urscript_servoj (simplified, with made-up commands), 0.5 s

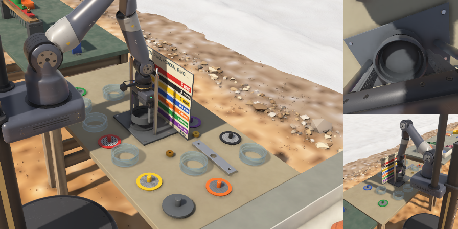R joints 8 58 103 1 18 -9, 433 -48 63, 1 0 -100, -1 100 0, 103. Torso joints 581. Base. Camera -339 -1283 975, 51 68 -53, 82 -57 5
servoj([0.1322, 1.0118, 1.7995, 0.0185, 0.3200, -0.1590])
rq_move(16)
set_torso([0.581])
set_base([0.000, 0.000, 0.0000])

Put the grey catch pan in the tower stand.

servoj([0.1293, 1.0539, 1.7918, 0.0200, 0.2860, -0.1618])
rq_move(42)
